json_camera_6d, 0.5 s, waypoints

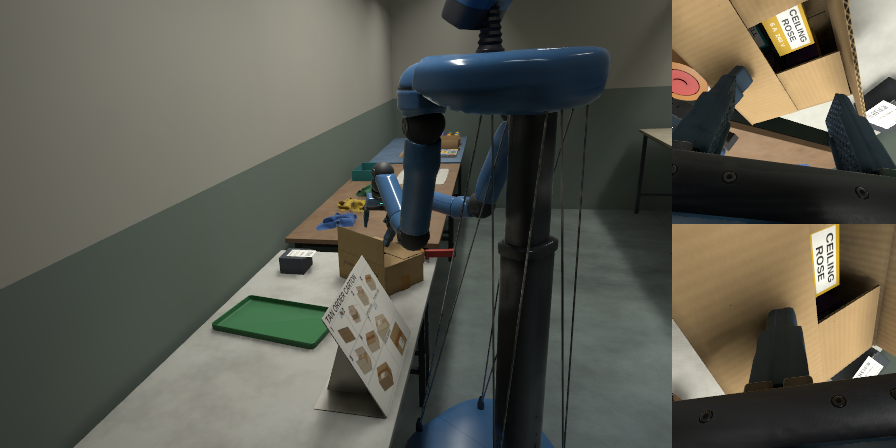R 201 79 2048, -44 89 5, -70 -32 -63, 0. L 156 -4 1927, -5 81 58, -100 -1 -7, 75. Base. Camera 850, -7 -95 -30
{"right": {"position": [0.201, 0.079, 2.048], "rotation": [0.553, 0.314, -0.771, -0.704, -0.317, -0.635], "gripper": 0.000}, "left": {"position": [0.156, -0.004, 1.927], "rotation": [0.054, 0.584, -0.810, -0.997, -0.009, -0.073], "gripper": 0.075}, "base": [0.000, 0.000, 0.000]}

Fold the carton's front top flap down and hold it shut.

{"right": {"position": [0.204, 0.083, 2.051], "rotation": [0.555, 0.312, -0.771, -0.710, -0.306, -0.635], "gripper": 0.000}, "left": {"position": [0.147, 0.021, 1.885], "rotation": [0.530, 0.627, -0.571, -0.823, 0.216, -0.526], "gripper": 0.075}, "base": [0.000, 0.000, 0.000]}
